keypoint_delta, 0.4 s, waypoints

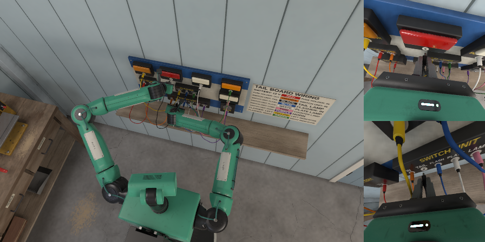R -162 1544 882, 1 67 75, 93 27 -26, 11. L -186 1315 898, 20 70 68, 96 1 -29, 11. Base. Camera 1713, -7 89 45, 100 8 0

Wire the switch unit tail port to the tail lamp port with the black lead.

R504511520512502498491496504 L506511519491500504512500498 B500500500
